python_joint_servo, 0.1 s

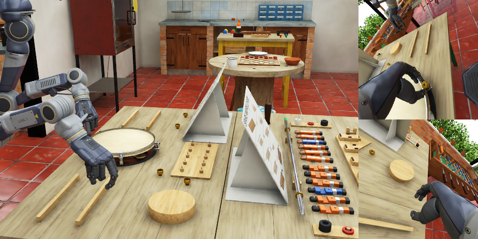R joints -22 24 34 90 -12 -73 -3, 555 -244 119, 0 1 -100, 98 -20 -1, 36, tips 15 21 125, 24 72 126, 6 72 125, -10 40 66, -21 39 60. L joints 27 -13 -16 117 30 -88 -65, 335 140 88, 1 2 -100, -56 83 1, 24, tips 15 -26 124, 24 -64 125, 6 -65 125, -10 -43 56, -22 -42 51. Torso joints 710. Base. Camera 967 -1187 654, -18 93 -33, 98 19 -1
right.servo_j([-0.379, 0.416, 0.597, 1.572, -0.204, -1.272, -0.052])
right.gripper.move(0.036)
right.move_thumb(0.015, 0.021, 0.125)
right.move_index(0.024, 0.072, 0.126)
right.move_middle(0.006, 0.072, 0.125)
right.move_ring(-0.010, 0.040, 0.066)
right.move_little(-0.021, 0.039, 0.060)
left.servo_j([0.471, -0.225, -0.275, 2.044, 0.516, -1.544, -1.131])
left.gripper.move(0.024)
left.move_thumb(0.015, -0.026, 0.124)
left.move_index(0.024, -0.064, 0.125)
left.move_middle(0.006, -0.065, 0.125)
left.move_ring(-0.010, -0.043, 0.056)
left.move_little(-0.022, -0.042, 0.051)
torso.move(0.710)
base.move(0.000, 0.000, 0.000)

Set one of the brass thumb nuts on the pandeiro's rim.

right.servo_j([-0.385, 0.537, 0.579, 1.388, -0.386, -1.200, 0.151])
right.move_index(0.024, 0.070, 0.126)
right.move_middle(0.006, 0.070, 0.125)
right.move_ring(-0.010, 0.040, 0.065)
right.move_little(-0.021, 0.039, 0.059)
left.servo_j([0.489, -0.038, -0.246, 1.939, 0.599, -1.674, -1.179])
left.gripper.move(0.032)
left.move_thumb(0.015, -0.024, 0.124)
left.move_index(0.024, -0.071, 0.125)
left.move_middle(0.006, -0.070, 0.125)
left.move_ring(-0.010, -0.041, 0.062)
left.move_little(-0.022, -0.040, 0.055)
